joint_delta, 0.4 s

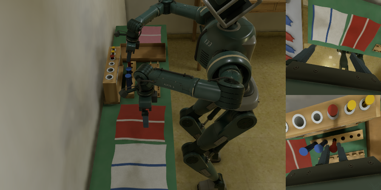R joints 86 41 -84 101 -103 87 -122, 511 -170 179, 21 1 -98, 1 -100 0, 23. L joints -20 120 26 108 117 -85 28, 394 367 301, 0 0 -100, 0 -100 0, 110. Torso joints 347. Base. Camera 346 1184 1195, 5 -72 -69, -100 -3 -4

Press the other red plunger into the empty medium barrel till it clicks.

R567488540479562573485492 B500500500
